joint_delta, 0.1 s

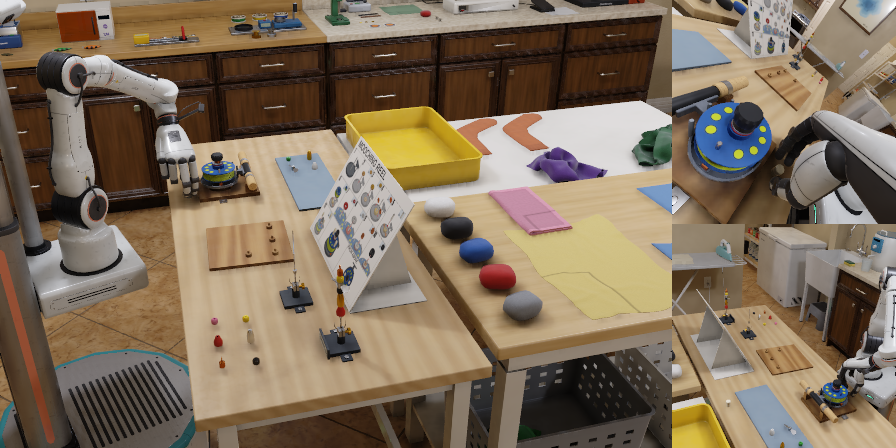R joints -34 -1 121 -60 106 108, 397 90 34, 0 0 -100, -17 -99 0, 30, tips 21 41 177, 34 92 178, 9 92 178, -14 57 94, -30 55 84. Torso joints 383. Base. Camera -268 -1876 999, 46 75 -48, 85 -53 -2

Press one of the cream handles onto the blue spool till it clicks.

R501503502504492506500t500500500i500500500m500500500r500500500l500500500 B500500500
